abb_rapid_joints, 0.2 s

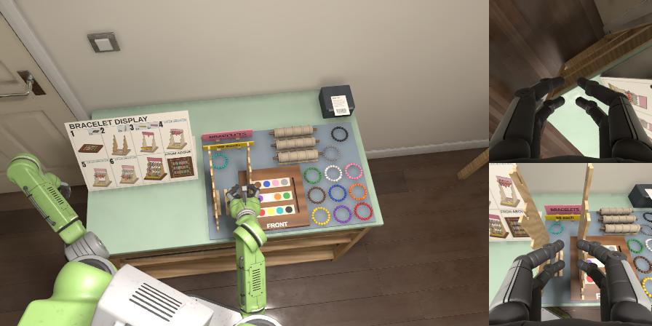R joints -21 -49 88 85 28 -88 112, 517 -15 217, 70 32 -65, 43 -90 2, 18, tips 19 -17 147, 18 17 146, -18 17 147, -18 -17 146. L joints 59 0 76 40 115 153 -132, 321 594 125, 0 0 -100, 99 -15 0, 18, tips 18 17 146, 18 -17 147, -18 -17 147, -18 17 147. Torso joints 671. Base. Camera 69 -162 1474, 40 13 -91, 32 -95 1
T_ROB_R: MoveAbsJ [-21.4,-48.7,87.8,85.1,28.3,-88.4,112.0], vmax, fine, tool0;
T_ROB_R: g_MoveTo 17.6;
T_ROB_R: Set_thumb [18.6,-16.7,146.5];
T_ROB_R: Set_index [18.4,16.9,146.5];
T_ROB_R: Set_middle [-18.4,16.8,146.9];
T_ROB_R: Set_ring [-18.4,-17.3,146.3];
T_ROB_L: MoveAbsJ [58.8,-0.4,75.8,39.6,115.3,153.5,-132.4], vmax, fine, tool0;
T_ROB_L: g_MoveTo 17.9;
T_ROB_L: Set_thumb [18.4,17.1,146.3];
T_ROB_L: Set_index [18.4,-16.8,146.6];
T_ROB_L: Set_middle [-18.4,-16.6,146.6];
T_ROB_L: Set_ring [-18.4,16.7,146.6];
Set_torso [671.2];
Set_base [0.0,0.0,0.0];

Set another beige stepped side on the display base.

T_ROB_R: MoveAbsJ [-32.8,-49.1,87.5,85.2,18.3,-87.7,122.0], vmax, fine, tool0;
T_ROB_R: g_MoveTo 17.4;
T_ROB_R: Set_index [18.4,16.7,146.5];
T_ROB_R: Set_middle [-18.4,16.6,146.9];
T_ROB_R: Set_ring [-18.4,-17.2,146.4];
T_ROB_L: g_MoveTo 18.4;
T_ROB_L: Set_thumb [18.4,17.4,146.1];
T_ROB_L: Set_index [18.4,-17.1,147.0];
T_ROB_L: Set_middle [-18.4,-17.1,146.9];
T_ROB_L: Set_ring [-18.4,17.1,146.9];
Set_base [0.2,0.2,0.0];
